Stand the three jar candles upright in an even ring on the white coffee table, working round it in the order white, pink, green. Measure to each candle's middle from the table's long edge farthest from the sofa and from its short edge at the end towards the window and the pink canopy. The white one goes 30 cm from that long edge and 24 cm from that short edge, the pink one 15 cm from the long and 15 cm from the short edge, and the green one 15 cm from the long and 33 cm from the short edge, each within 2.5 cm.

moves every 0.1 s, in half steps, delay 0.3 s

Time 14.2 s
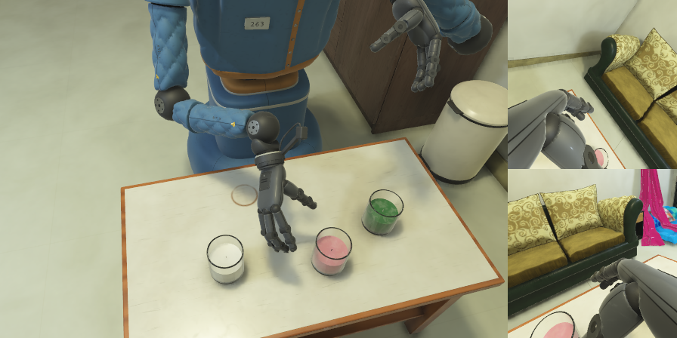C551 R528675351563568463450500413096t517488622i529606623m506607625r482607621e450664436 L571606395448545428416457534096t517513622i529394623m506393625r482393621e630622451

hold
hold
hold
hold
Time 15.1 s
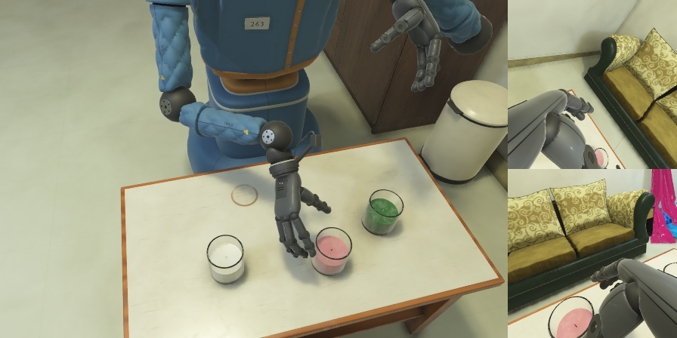C551 R537682350565568466454500411096t517488622i529606623m506607625r482607621e455663434 L571606395448545428416457534096t517513622i529394623m506393625r482393621e630622451

R523532489t500502501i500498501m500497500r500497500
R516522494t500505502i500497501m500498500
R509514496t500502501i500498501
R504504499m500499500
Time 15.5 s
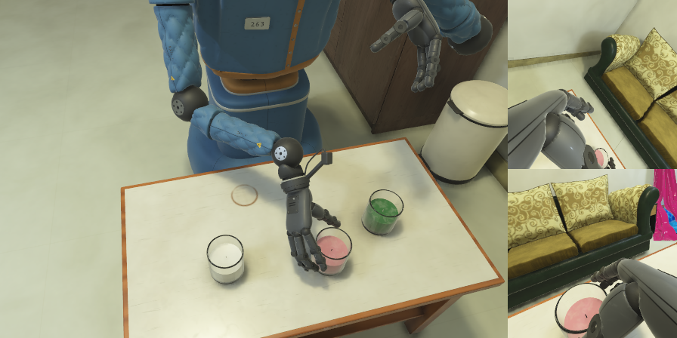C551 R543691347565568467454500411096t517488622i529606623m506607625r482607621e461662434 L571606395448545428416457534096t517513622i529394623m506393625r482393621e630622451

R500500500
Rt500501500m500498500r500498500e500496492
Ri500501500m500493500r501493500
Rm500488500r501489500
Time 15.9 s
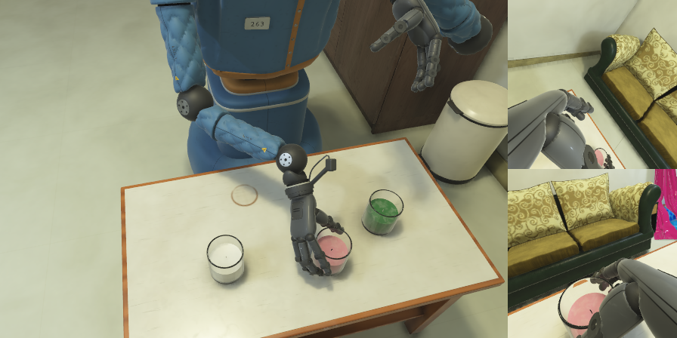C551 R545694346565568466454500411096t516489622i529604624m506605625r482604621e465662433 L571606395448545428416457534096t517513622i529394623m506393625r482393621e630622451

Rm500488500r501489500
R498498500t500504502i500497501m500501500r500498500
Rt500517504i499489503m500502500
Rt500530504i499481504m500497500
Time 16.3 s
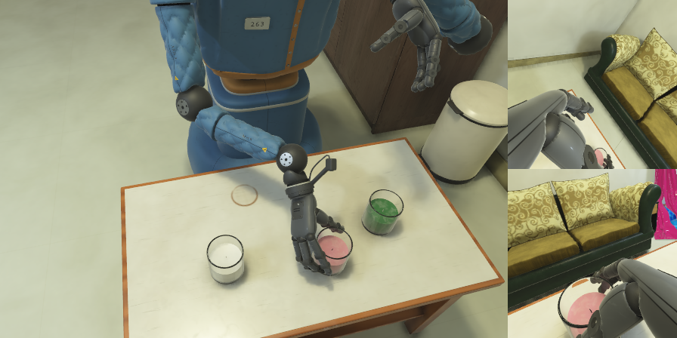C551 R546694346565568466454500411095t517489622i529605624m506595625r483595621e464661433 L571606395448545428416457534096t517513622i529394623m506393625r482393621e630622451

Rt501538502i498477504m500491500
hold
Rt502534498i499477500m500492499r500497500
R500498502i498475501
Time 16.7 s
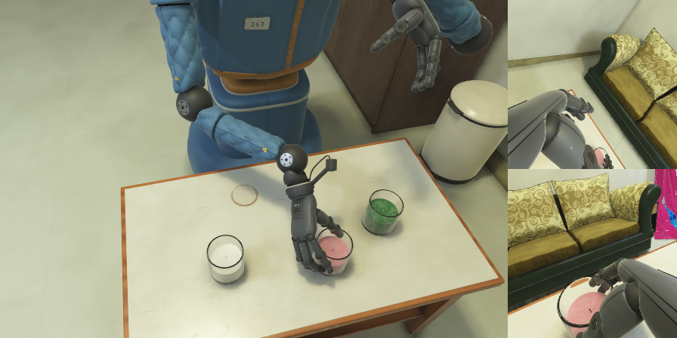C551 R546694346565568467454500411079t516500625i528597626m506593625r483595621e464661433 L571606395448545428416457534096t517513622i529394623m506393625r482393621e630622451

R500496502i499479500
R500490502i499484501m500490500
R500478502
R500462502
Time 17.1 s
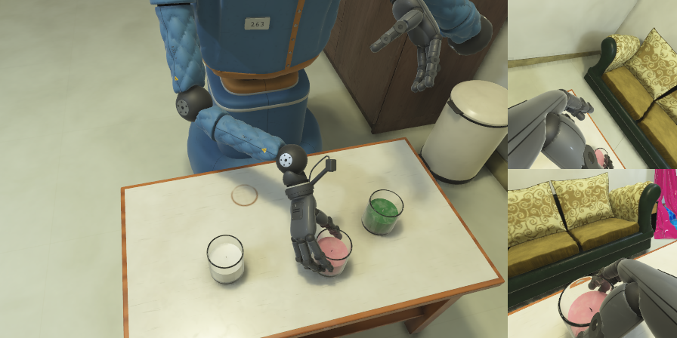C551 R545694345565568467454500411072t516504625i528592626m506593624r483592621e464661433 L571606395448545428416457534096t517513622i529394623m506393625r482393621e630622450

R500448500
R500448502
R500464502
hold
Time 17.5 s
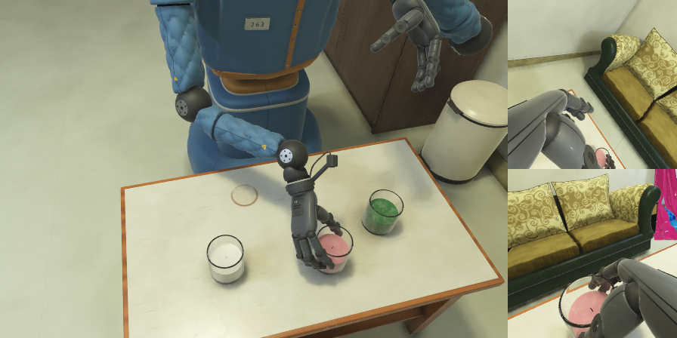C551 R545689346565568467454500411072t514504625i528592626m506593625r483592621e464661432 L571606395448545428416457534096t517513622i529394623m506393625r482393621e630622450

Rt505531499i499484501
hold
R497494503
R482492514500502500500
R464490528500506500500e468512515
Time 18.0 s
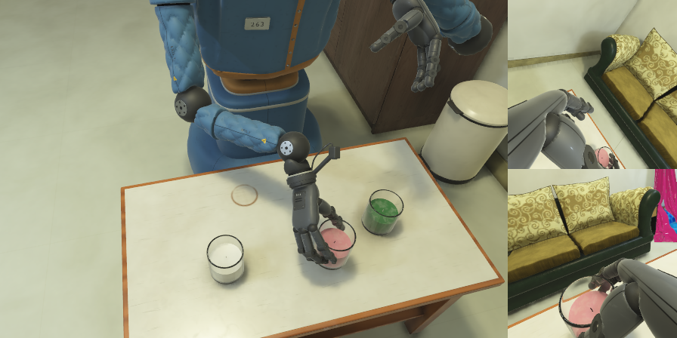C551 R546684346565568466454500411073t514504625i528592626m506593625r483592621e464661431 L571606395448545428416457534096t517513622i529394623m506393625r482393621e630622450

R442488543498510500500
R423488553498512500500t506531499i499484501m499489500e436520535
R412488554500516500500e429516538
R409486552500516500500e432514543
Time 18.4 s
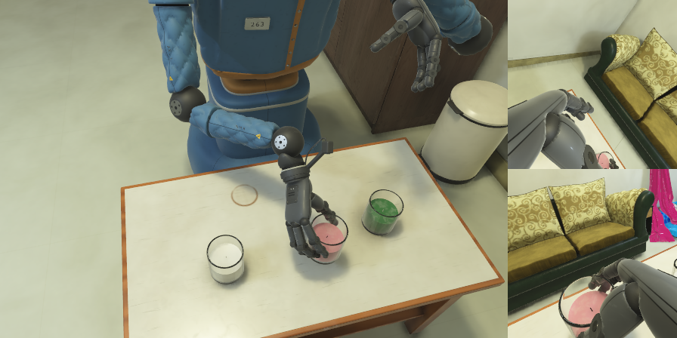C551 R540683350564568464451500413073t515504625i528592626m506593625r483592621e460662433 L571606395448545428416457534096t517513622i529394623m506393625r482393621e630622450

R404490548500516500500e433512547
R401492543500518500500e433506545
R400492537500518500500e434500543
R398492530500516500500e432494543
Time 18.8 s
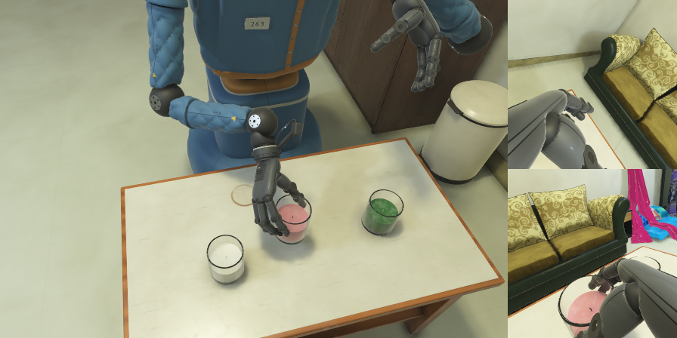C551 R520681361559568457441500419073t516503625i528592626m506592625r483592621e445667443 L571606395448545428416457534096t517513622i529394623m506393625r482393621e630622451

R395494525500516500500e432488541
R394496519500518500500t503531499i500484501m499490500e433482537
R393498515500518500500e436478535
R394500513500518500500i500484501m499490500e436474535
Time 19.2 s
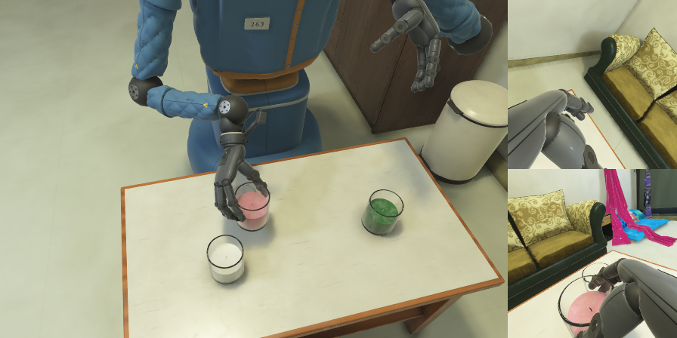C551 R498680369554568450431500427073t517503625i528592626m506592625r483592621e429667454 L571606395448545428416457534096t517513622i529394623m506393625r482393621e630622451

R398506512500516502500t504530499i500484501m499490500e442470535
R406514512500516502500i500484501m499490500e449470533
R421522509500514500500i500484501m499490500
R436530507500512500500i500485501m499490500
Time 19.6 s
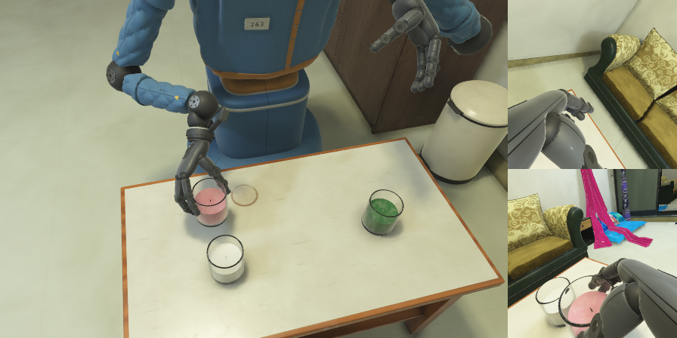C551 R474681371546568443422500437073t516503625i528592626m506593625r483592621e413662463 L570606395448545428416457534096t517513622i529394623m506393625r482393621e630622450

R459536506500508500500i500485501m499490500
R480536505500506502500i500484501m499490500
R493528502i500484501m499490500
R500520502500502500500t503523500i500488501m499492500e507504498
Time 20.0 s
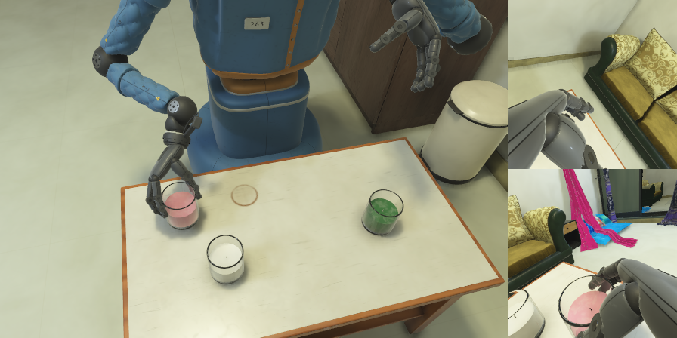C551 R457687373541568439417500445073t516503625i528592626m506593625r483592621e404656470 L570606395448545428416457534096t517513622i529394623m506393625r482393621e630622451

R500508502t501508500i500496500m500497500
R500500502t500499500i500501500m500501500r500501500
Rm500502500r500502500
Rt499499501i500502501m500502500r500503500
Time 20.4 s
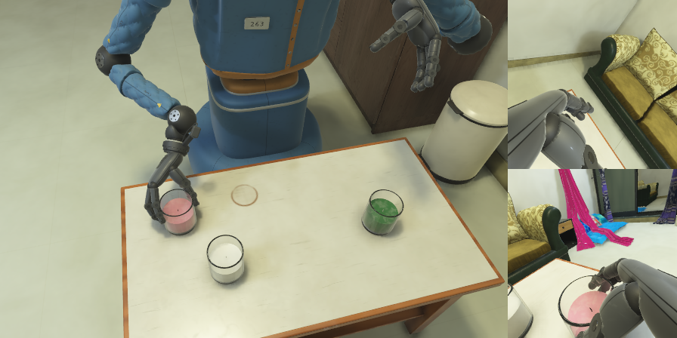C551 R456694373539568438415500447073t516503625i528592626m506592625r483592621e405657473 L570606395448545428416457534096t517513622i529394623m506393625r482393621e630622451

Rt499499500i500501501m500502500r500503500
Rt500495499i500504500m500507500r499507500
R501500502t501491498i501505499m500512500r499508500
Rt501489497i501506498r499508500
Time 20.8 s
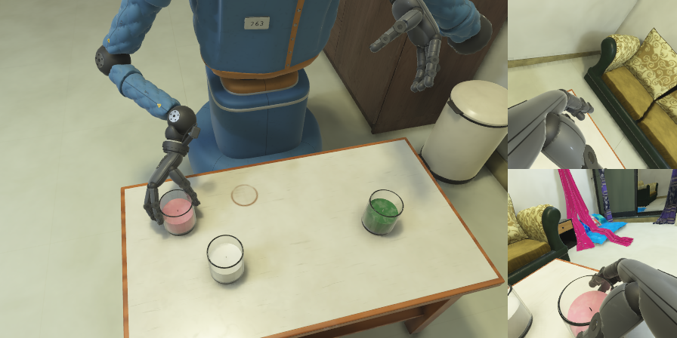C551 R456694373539568438415500447082t516498625i528598626m506595625r483594621e405657473 L570606395448545428416457534096t517513622i529394623m506393625r482393621e630622451

Ri501506498r499507500
Rt500497499
hold
R497490503i500499500
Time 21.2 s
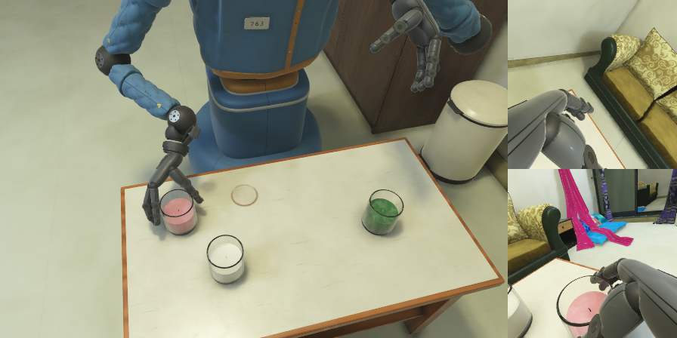C551 R456694373539568438415500447096t516488622i529605624m506606625r482604622e405657473 L570606395448545428416457534096t517513622i529394623m506393625r482393621e630622451

R493472511
R491450520500498500500
R493426527500494500500e465472501
R511416532500490500500e467472494
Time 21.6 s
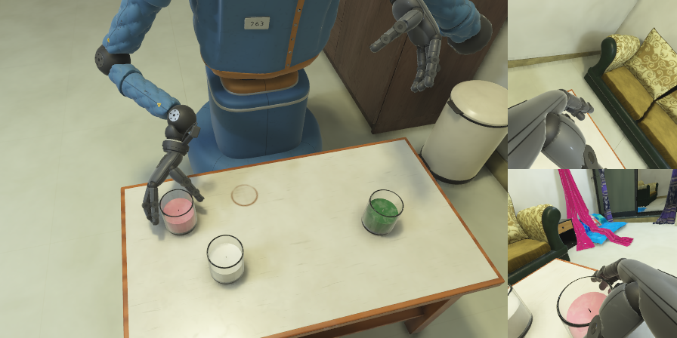C551 R455692374539568438415500447096t517487622i529606623m506607625r482607622e404656473 L570606395448545428416457534096t517513622i529394623m506393625r482393621e630622451

R542420529500486500500e488490481
R569436519500482500500e516514469
R590458510500480500500e543534461
R600476502500480500500e560544457
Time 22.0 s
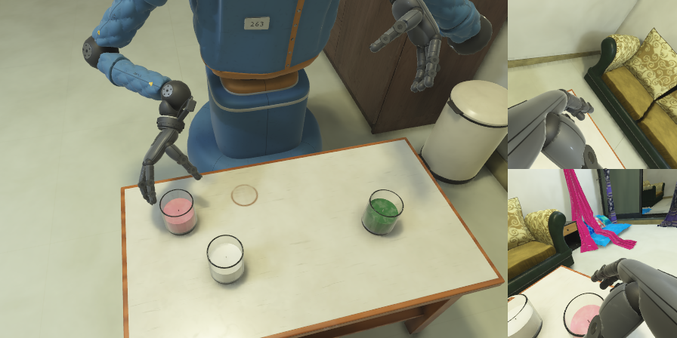C551 R457677380543568440419500442096t517487622i529606623m506607625r482607622e398651474 L570606395448545428416457534096t517513622i529394623m506393625r482393621e630622451

R604488497498480500500e567544455
R604496495498478500500e568538457
R605502493500478500500e570532458
R605502493500480500500e572526458
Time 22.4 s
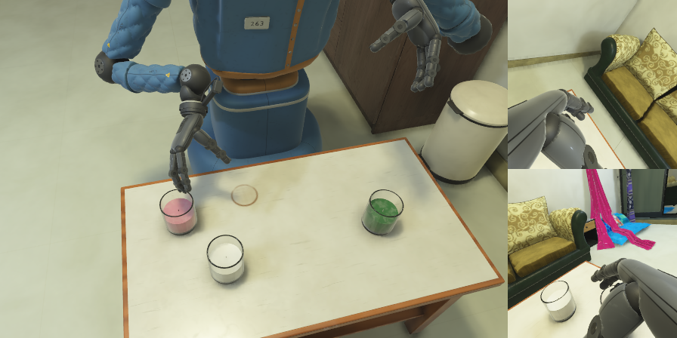C551 R478669381551568447428500431096t517487622i529606623m506607625r482607622e406657466 L570606395448545428416457534096t517513622i529394623m506393625r482393621e630622451

R605502491500480498500e570520460
R603502491500480498500e569516462
R603504493500480500500e569512464
R603504493500478500500e567506463
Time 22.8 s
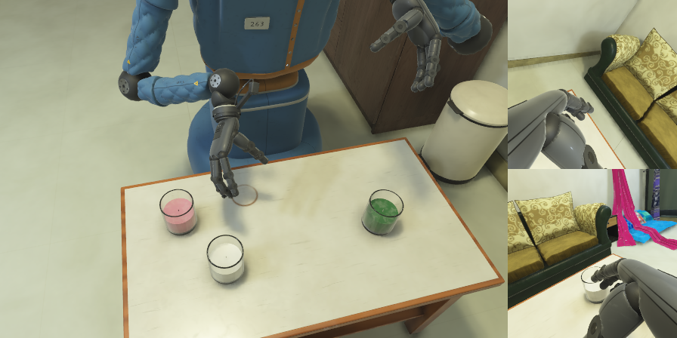C551 R502670380558568456440500420096t517487622i529606623m506607625r482607622e422665457 L571606395448545428416457534096t517513622i529394623m506393625r482393621e630622451

R603502493500478498500e567502463
R603504493500480498500e567498463
R601506490498480500500e568494465
R601506490498480500500e568490467
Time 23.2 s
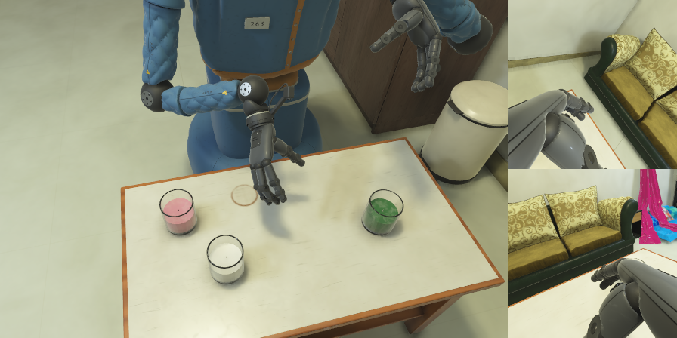C551 R525672378565568466453500411096t517487622i529606623m506607625r482607622e438668449 L571606395448545428416457534096t517513622i529394623m506393625r482393621e630622451

R603508491500480498500e568486467
R597512491500482498500e565482469
R582516492500484500500
R566516492500488500500
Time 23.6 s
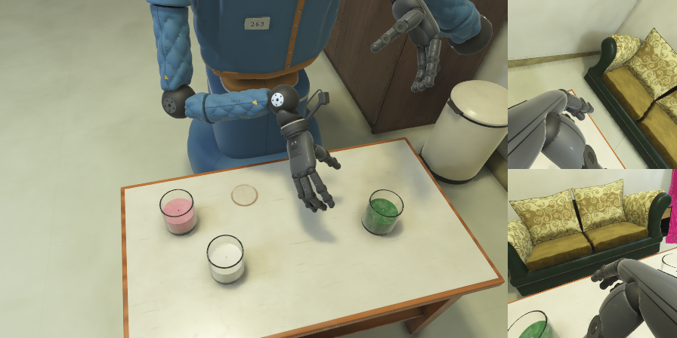C551 R552674376570568478470500405096t517487622i529606623m506607625r482607622e457666439 L571606395448545428416457534096t517513622i529394623m506393625r482393621e630622450

R545514495500492498500
R524510496
R507504498
R500500502500500500500
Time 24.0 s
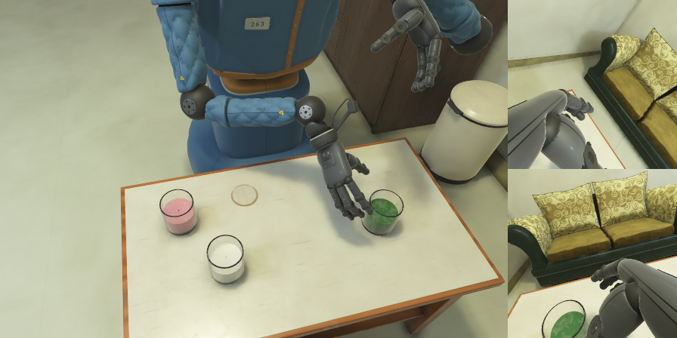C551 R567677374572568484479500402096t517487622i529606623m506607625r482607622e466663436 L571606395448545428416457534096t517513622i529394623m506393625r482393621e630622450

R498498501
hold
hold
hold
R498496501
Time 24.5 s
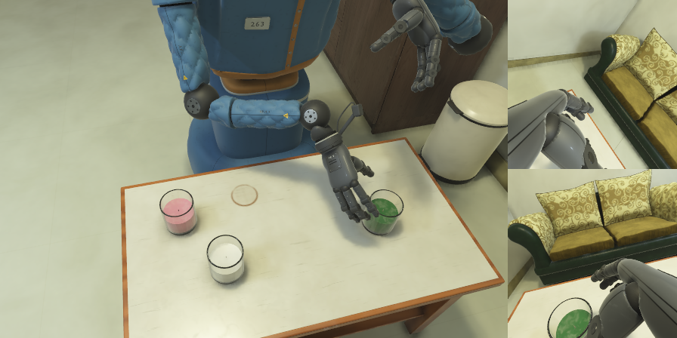C551 R569679374572568485480500402096t517487622i529606623m506607625r482607622e469662436 L571606395448545428416457534096t517513622i529394623m506393625r482393621e630622451

hold
R498496501
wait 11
R508510500
R521526497e519492497
R532538498e523484483
R536544495e526478471
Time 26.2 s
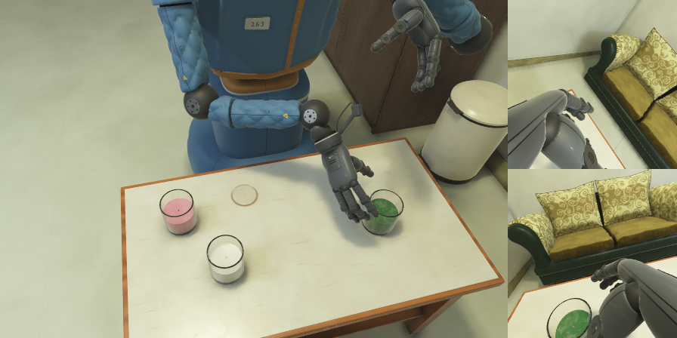C551 R570680374572568485480500402096t517487622i529606623m506607625r482607622e469662436 L571606395448545428416457534096t517513622i529394623m506393625r482393621e630622451

R532542494e527476474
R526532496t500502501i500498502m500498500r500497499e526478480
R517520498e520482484
R511512499e515488489
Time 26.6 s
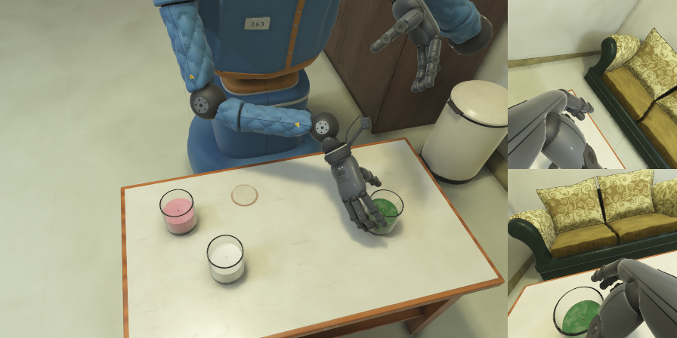C551 R578690372572568485480500402096t517487622i529606623m506607625r482607622e475658432 L571606395448545428416457534096t517513622i529394623m506393625r482393621e630622450

R502506499
R500500500
hold
Rt500502501m500498500r500496500
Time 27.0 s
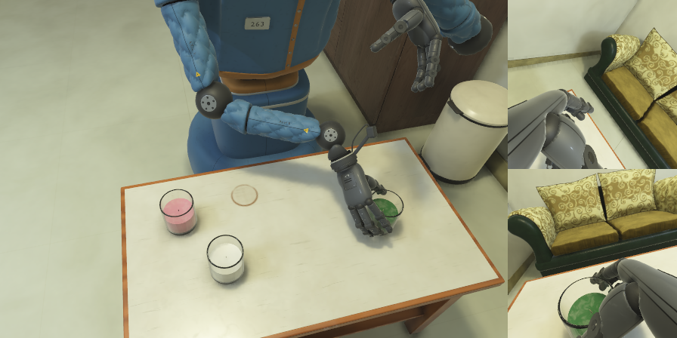C551 R581694372572568485480500402096t517489622i529603624m506605625r482604621e477656430 L571606395448545428416457534096t517513622i529394623m506393625r482393621e630622451

Rm500492500r501490500
Rm500489500r501487500
Rt500499500m500489500r501489500
Rt500503501i500501500m500501500r500501500
Rt500518503i500493502m500501500
